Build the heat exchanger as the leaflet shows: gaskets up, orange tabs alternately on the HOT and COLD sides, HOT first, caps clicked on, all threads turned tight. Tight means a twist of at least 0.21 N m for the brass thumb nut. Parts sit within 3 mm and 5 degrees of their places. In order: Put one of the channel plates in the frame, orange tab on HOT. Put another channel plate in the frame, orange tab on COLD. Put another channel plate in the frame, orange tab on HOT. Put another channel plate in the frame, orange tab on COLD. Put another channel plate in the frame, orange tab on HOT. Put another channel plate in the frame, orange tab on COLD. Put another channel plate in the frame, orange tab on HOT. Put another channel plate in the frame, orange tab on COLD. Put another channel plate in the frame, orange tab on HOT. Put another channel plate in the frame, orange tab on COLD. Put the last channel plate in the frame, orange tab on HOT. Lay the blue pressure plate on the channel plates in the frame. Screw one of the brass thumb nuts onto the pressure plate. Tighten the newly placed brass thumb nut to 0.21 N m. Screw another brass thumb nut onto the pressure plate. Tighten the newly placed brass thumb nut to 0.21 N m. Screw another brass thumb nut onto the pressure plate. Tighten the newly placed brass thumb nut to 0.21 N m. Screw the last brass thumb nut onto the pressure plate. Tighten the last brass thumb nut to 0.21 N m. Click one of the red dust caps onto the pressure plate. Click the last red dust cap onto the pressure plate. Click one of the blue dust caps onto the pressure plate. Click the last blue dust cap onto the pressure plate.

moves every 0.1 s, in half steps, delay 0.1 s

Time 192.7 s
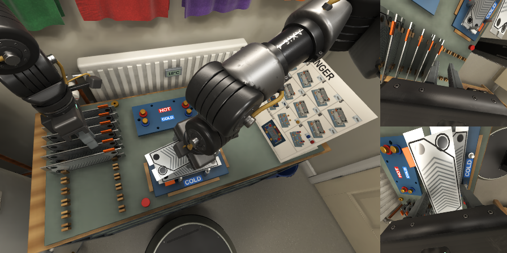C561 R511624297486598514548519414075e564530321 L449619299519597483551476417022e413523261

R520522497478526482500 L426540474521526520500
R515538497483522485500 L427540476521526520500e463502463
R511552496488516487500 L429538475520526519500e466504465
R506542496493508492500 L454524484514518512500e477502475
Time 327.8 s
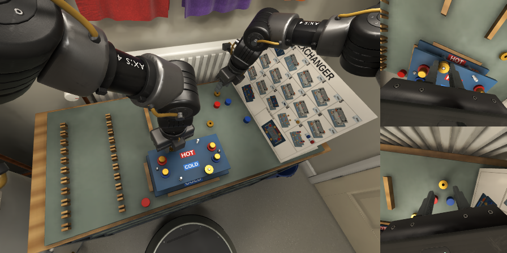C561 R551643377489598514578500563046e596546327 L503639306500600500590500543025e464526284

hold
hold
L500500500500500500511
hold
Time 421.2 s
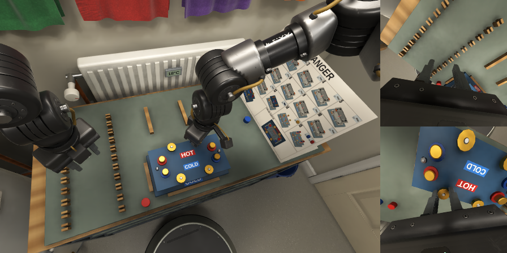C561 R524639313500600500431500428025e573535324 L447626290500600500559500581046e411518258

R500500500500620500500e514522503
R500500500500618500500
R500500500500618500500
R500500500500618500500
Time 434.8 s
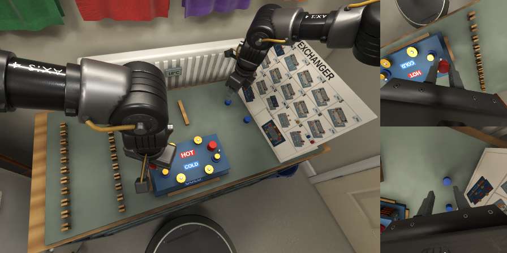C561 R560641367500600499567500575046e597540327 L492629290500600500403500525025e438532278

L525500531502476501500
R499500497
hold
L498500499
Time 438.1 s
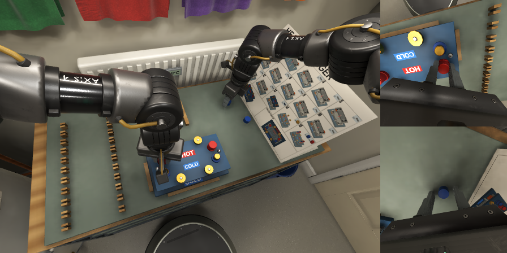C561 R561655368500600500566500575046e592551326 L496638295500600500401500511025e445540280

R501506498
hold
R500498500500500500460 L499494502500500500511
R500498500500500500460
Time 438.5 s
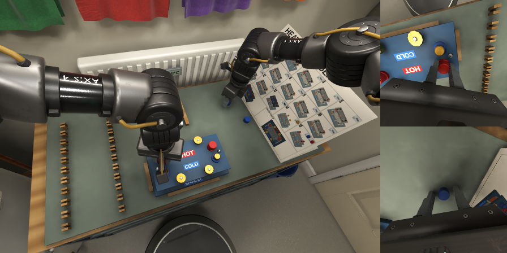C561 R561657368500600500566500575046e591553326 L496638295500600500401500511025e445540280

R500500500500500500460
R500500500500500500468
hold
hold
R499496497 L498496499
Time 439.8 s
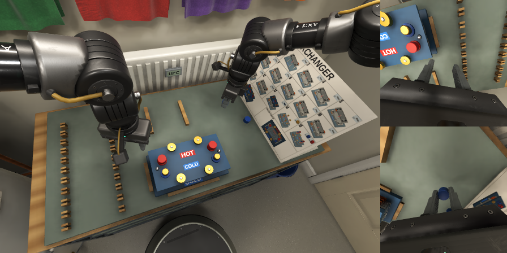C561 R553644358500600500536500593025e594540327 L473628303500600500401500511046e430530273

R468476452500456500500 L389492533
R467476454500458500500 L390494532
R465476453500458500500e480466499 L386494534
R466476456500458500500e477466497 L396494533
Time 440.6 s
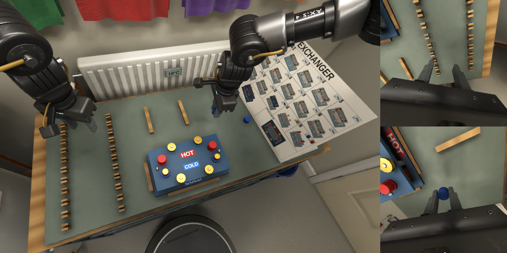C561 R539635340500600500478500598025e588529327 L439626313500600500401500511046e416528264

R467476454500458500500
R465476453500456500500
R465474453498456499500
R466476452500456500500 L500500500
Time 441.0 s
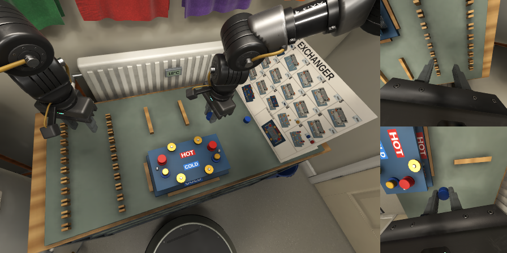C561 R533630331500600500451500587025e583525326 L439626313500600500401500511046e416528264

R467476454500458500500e462470487
R467476454500458500500
R467476454500458500500
R465476453500456500500
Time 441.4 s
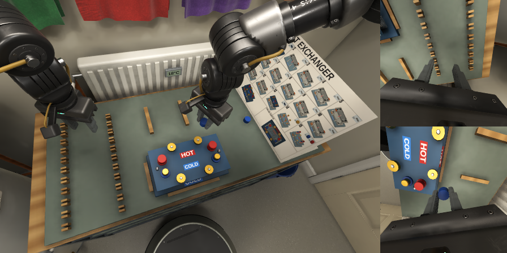C561 R526626322500600500428500570025e576519323 L440626313500600500401500511046e416528264

R465476453500456500500
R467478454498458499500
R467486454497458501500
R465492453499456502500
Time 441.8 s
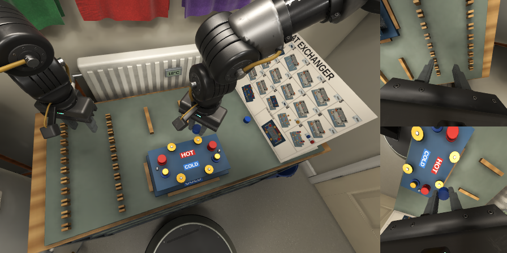C561 R520621313501600500411501546025e569515321 L440626313500600500401500511046e416528264

R465502453500456500500
R465510453500458500500
R465516453500458500500e448504478
R467518454500458500500e449504476
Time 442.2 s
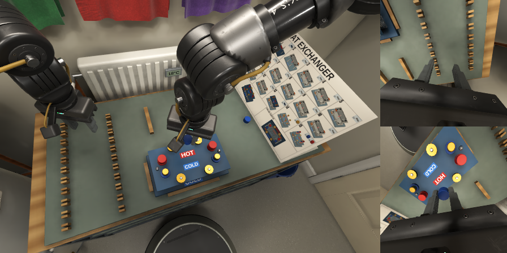C561 R513622304500600500402500519025e561514317 L440626313500600500401500511046e416528264

R466518452500456500500
R466518452500456500500
R466518452500456500500
R465520453499458502500e462530483
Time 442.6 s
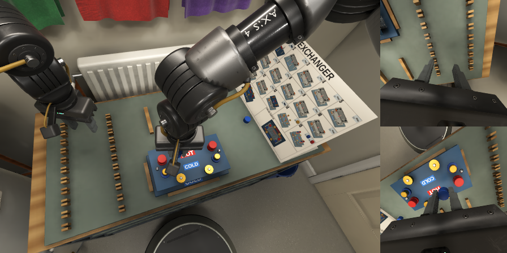C561 R506626295501600500401501489025e551516313 L440626313500600500401500511046e416528264

R465520453499458502500e465534485
R468518457499460502500e466534483
R480510469502472501500e477522488
R491504487e489512495
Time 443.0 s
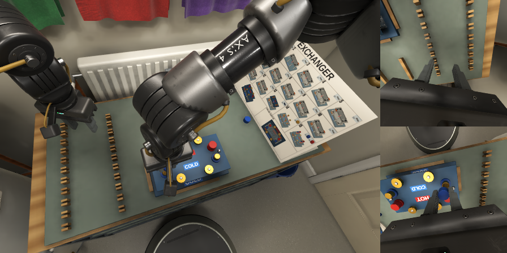C561 R500630287500600499407500462025e543521309 L440626313500600500401500511046e416528264

hold
hold
hold
hold
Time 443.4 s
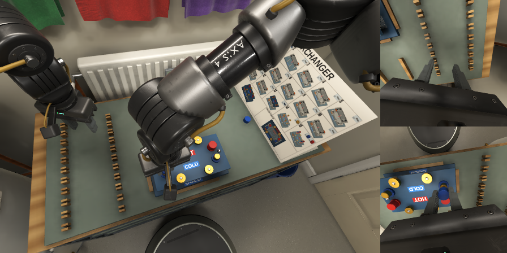C561 R499630286500600500408500460025e542522309 L440626313500600500401500511046e416528264

R500512500
R501522498e502528505
R501528498e504540509
R500526500e506538510
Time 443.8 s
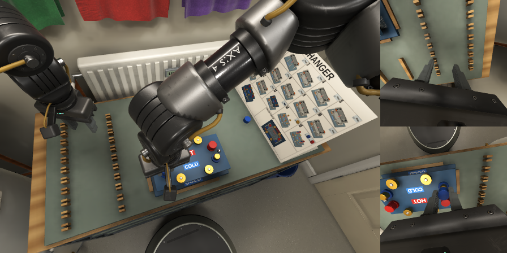C561 R499632286500600500408500460025e542525309 L439626313500600500401500511046e416528264

R500524500
R500524500
R500520500
R500520500e504530504
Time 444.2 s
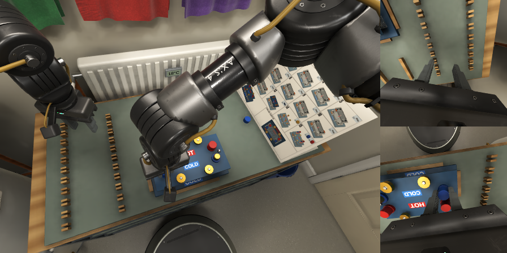C561 R499637286500600500408500460025e542531310 L440626313500600500401500511046e416528264

R500522500e504534506
R500528500e504540504
R500528500
hold
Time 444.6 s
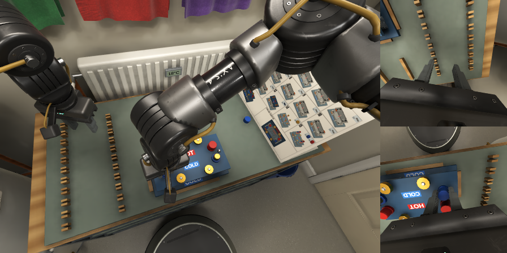C561 R499638286500600501408500460025e543534310 L440625313500600500401500511046e416528264

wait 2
R500512500
R500498500
R500496500
hold
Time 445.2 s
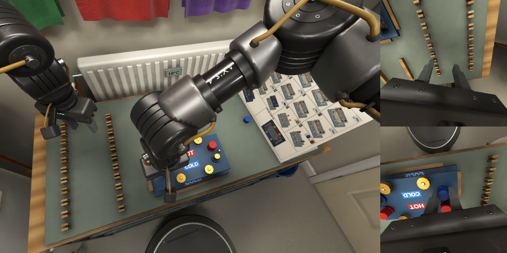C561 R499638286500600501408500460025e543535311 L440626313500600500401500511046e416528264

hold
hold
hold
R500496500498500499511
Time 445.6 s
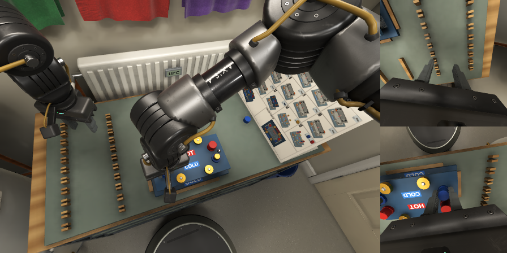C561 R499638286500600500408500460025e543535311 L440626313500600500401500511046e416528264

hold
hold
hold
R504482504500498500500
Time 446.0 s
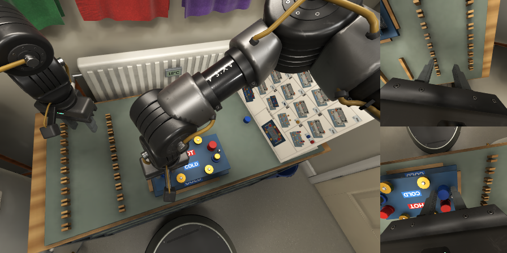C561 R499637286500600500408500460036e544535311 L440626313500600500401500511046e416528264

R512450511500494500500
R534440526500484500500
R563464548500472500500
R586488564500464500510
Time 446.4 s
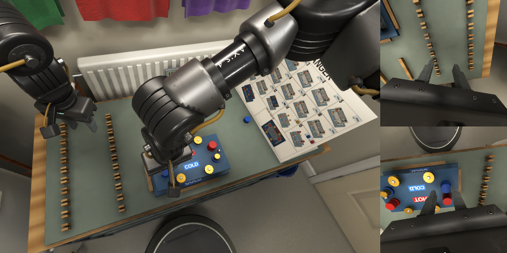C561 R501630288500600500410500456036e547528313 L439626313500600500401500511046e416528264

R595500573500460500500
R594500575500458500500e596476537
R592500571500458500500e595474530
R593500569500458500500 Le504494502
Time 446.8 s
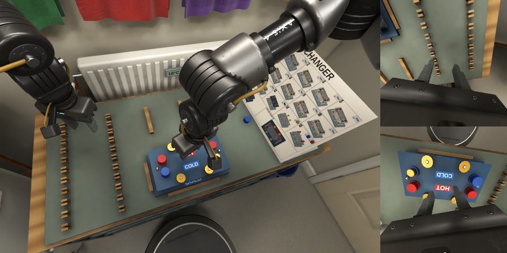C561 R519629301500600500425500434046e565524321 L440626313500600500401500511046e416528264

R591498568500458500500
R592498571500458500500e608506521
R593500574500458500500e606512516
R594504572500458500500e609518510
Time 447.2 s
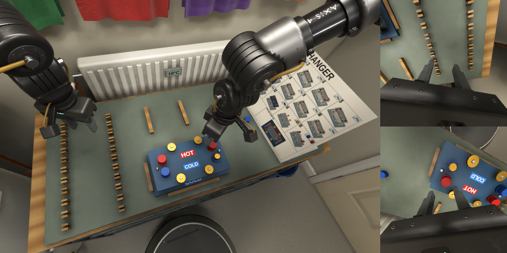C561 R536628314500600500446500416046e584521325 L440626313500600500401500511046e416527264

R592508571500458500500e601516504
R589516568500456500500e592522500
R585524568500458500500e587532497
R586534566501458498500e574538495
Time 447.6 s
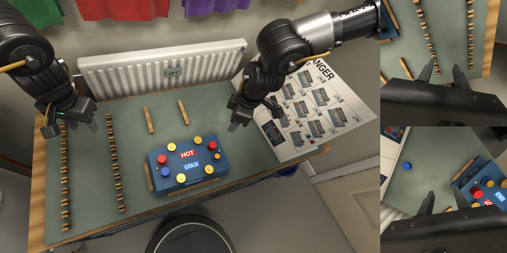C561 R554630328500600500472500404046e604524326 L440626313500600500401500511046e416527264

R586542566501458498500e569544492
R584548565500458500500e558538491
R584550565500458500500e551538492
R566538551502466501500e537528494
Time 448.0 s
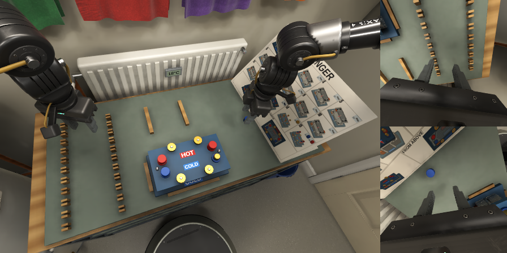C561 R571638341500600499499499400046e618533325 L440626313500600500401500511046e416527264

R536520527e520516497
Re506504501
R497498501501498498500
R498500499
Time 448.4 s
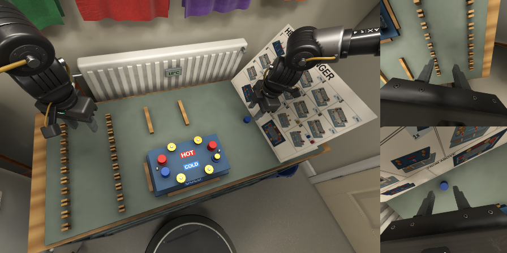C561 R580643348500600499514500401046e623536324 L440626313500600500401500511046e416527264

hold
hold
hold
R501498498
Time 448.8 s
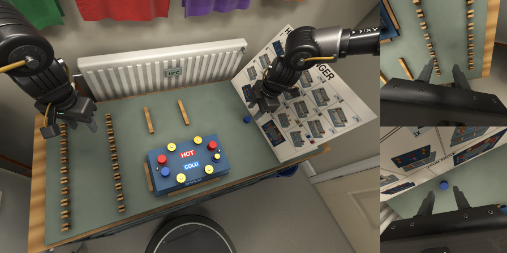C561 R580643348501600500515500401046e622536324 L440626313500600500401500511046e416527264

hold
hold
hold
hold
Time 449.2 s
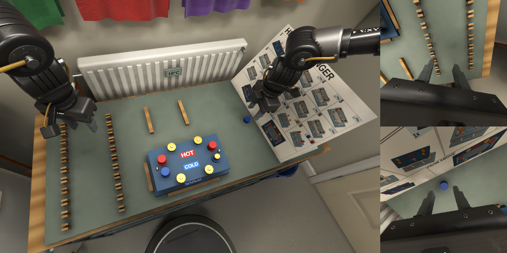C561 R580642347501600500515500401046e622536324 L440626313500600500401500511046e416527264

R498528499
R495556497
R496566496e492554498
R498552499e500552496
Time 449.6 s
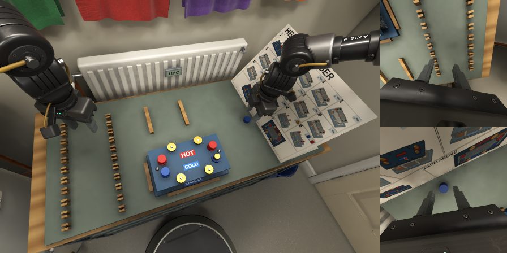C561 R579649347501600499515499401046e621539324 L440626313500600500401500511046e416527264

R500536500
R501524498
R500512500502500501500
hold
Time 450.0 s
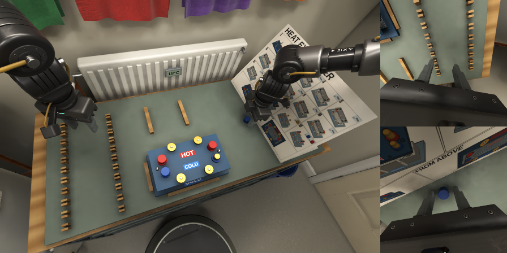C561 R579656347500600500515499401046e620547324 L440626313500600500401500511046e416527264

hold
R500500500500500500460
R501500498500500500460
R501500498500500500460
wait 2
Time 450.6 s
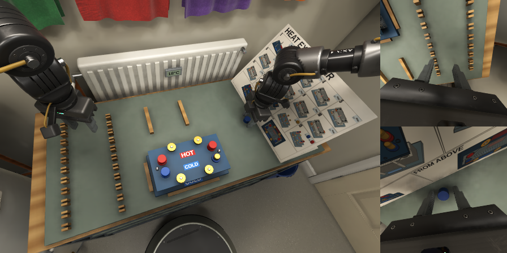C561 R579656347500600500515500401046e620548324 L440626313500600500401500511046e416527264

hold
R498500499500500500463
hold
R498494499
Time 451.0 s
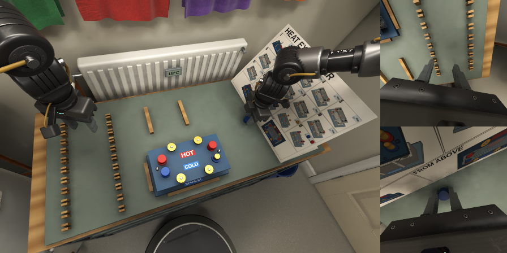C561 R579656347500600500515500401025e620548324 L440626313500600500401500511046e416527264

R495468493500494500500
R488440485500488500500
R476434472500476500500
R466444460500466500500
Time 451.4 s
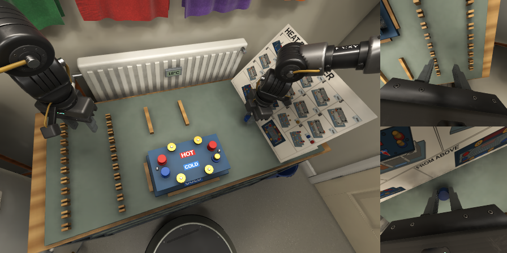C561 R578651346500600500518500402025e622544324 L440626313500600500401500511046e416527264

R463456454498460499500
R461458453498460499500
R461458453498460499500
R461458453499460502500
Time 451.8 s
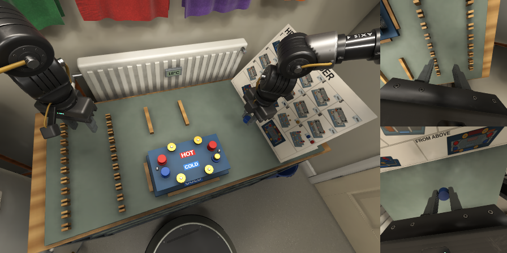C561 R571641338500600500541500409025e620537324 L440626313500600500401500511046e416527264

R462458451499460502500
R462458451500460500500
R461458453500462500500
R461460453498462499500
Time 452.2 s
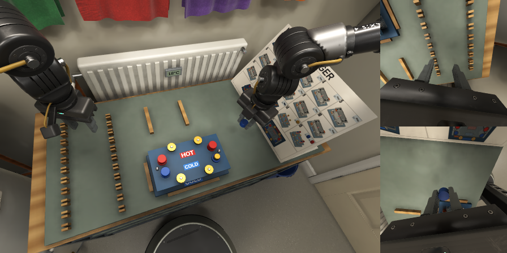C561 R564633329500600500565500424025e616532325 L440626313500600500401500511046e416527264

R461458453498460499500
R462458451500460500500e459462502
R464464452500460500500
R462476451500462500500
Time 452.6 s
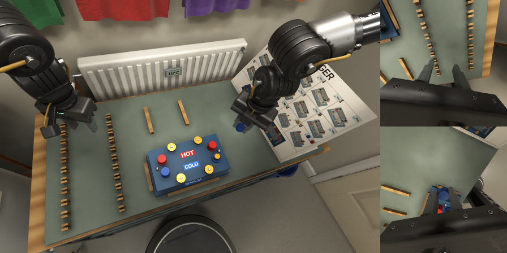C561 R556625320500600500582500443025e608525326 L440626313500600500401500511046e416527264

R459492452500460500500
R459506452500460500500
R460520451498460499500
R459528448497460501500
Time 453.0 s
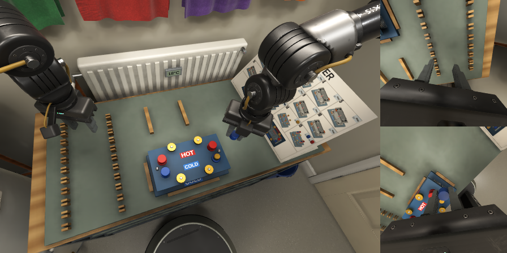C561 R549623311500600501594500467025e599523326 L440626313500600500401500511046e416527264

R458532450499462502500
R461532453500464500500
R473522469500476500500
R489510486
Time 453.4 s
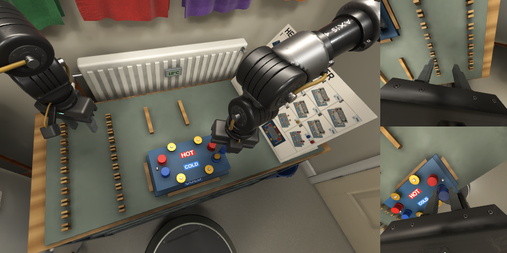C561 R541628301500600500600500493025e586528326 L440626313500600500401500511046e416527264

hold
hold
hold
hold
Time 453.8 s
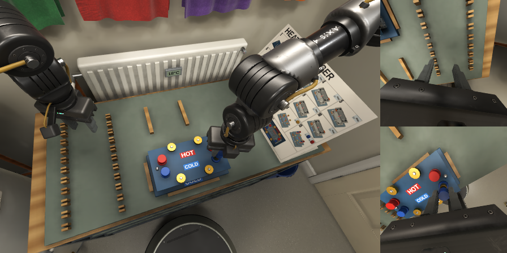C561 R539630299500600500600500497025e584529326 L440626313500600500401500511046e416527264

hold
hold
hold
R500500500
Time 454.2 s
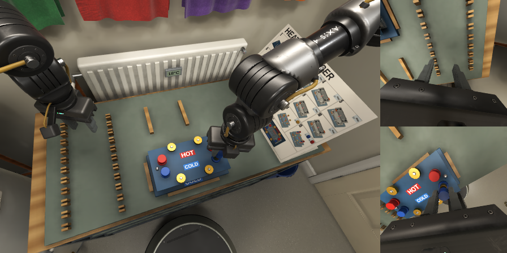C561 R539630299500600500600500497025e584529326 L439626313500600500401500511046e416527264

hold
hold
R498510499
R498522499
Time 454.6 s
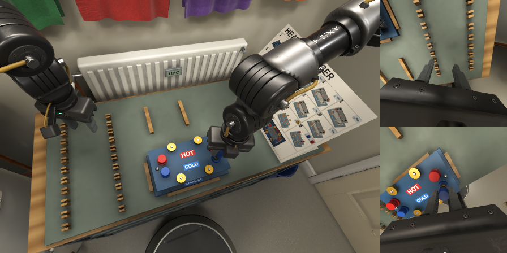C561 R539630299500600500600500497025e584529326 L440626313500600500401500511046e416527264

R500528500
R500526500
R500522500
R500522500
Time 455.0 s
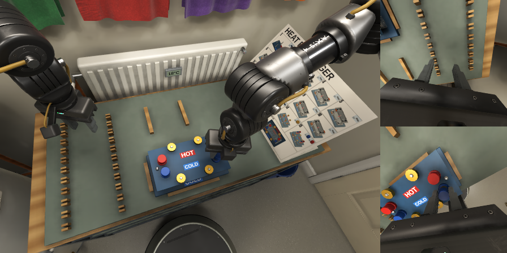C561 R539635299500600500600500497025e583533326 L440626313500600500401500511046e416527264

R500520500e491510500
R500520500e496510500
R500520500
R498524499500498500500
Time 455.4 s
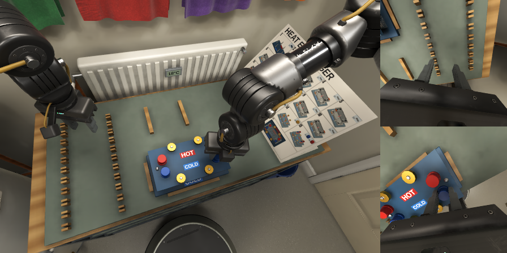C561 R539637299500600500600500497025e583535326 L440626313500600500401500511046e416527264

R498526499
hold
hold
hold
R500510500
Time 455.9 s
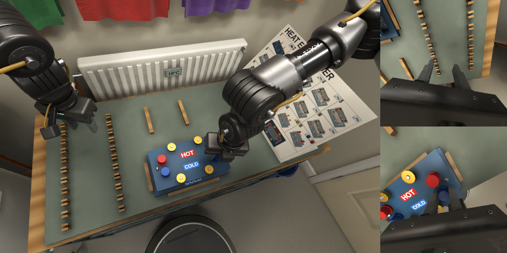C561 R539638299500600500600500498025e583536326 L440626313500600500401500511046e416527264

R500498500
R500494500
hold
hold
